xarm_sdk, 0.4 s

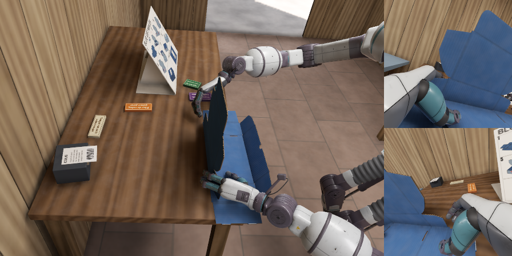R 747 -221 824, -3 74 -67, 100 4 -1, 62, tips 21 16 153, 30 99 155, 5 99 155. L 731 115 804, 35 -82 -46, -92 -22 -32, 74, tips 31 -17 153, 30 -112 154, 6 -110 154. Base. Camera 900 818 1673, -6 -74 -67, -100 2 7
right.set_servo_cartesian([747.0, -221.5, 824.0, -179.5, -47.8, 91.8])
right.set_gripper_position(445)
right.move_thumb(21.1, 16.4, 153.0)
right.move_index(29.5, 98.8, 154.7)
right.move_middle(5.4, 99.5, 154.7)
left.set_servo_cartesian([730.7, 114.9, 804.1, -145.5, -56.1, -106.5])
left.set_gripper_position(527)
left.move_thumb(30.5, -16.9, 153.4)
left.move_index(30.2, -111.5, 154.5)
left.move_middle(6.0, -110.4, 153.9)
base.move(0.0, 0.0, 0.0)

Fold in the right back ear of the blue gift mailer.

right.set_servo_cartesian([716.5, -183.8, 818.5, -179.9, -49.6, 92.2])
right.set_gripper_position(444)
right.move_thumb(21.3, 16.9, 153.3)
right.move_middle(6.2, 98.9, 154.8)
left.set_servo_cartesian([730.3, 110.9, 791.2, -145.3, -56.4, -106.8])
left.set_gripper_position(600)
left.move_thumb(21.2, -6.5, 153.3)
left.move_index(30.0, -111.0, 154.6)
left.move_middle(6.0, -110.3, 153.9)
base.move(0.0, -0.1, 0.0)
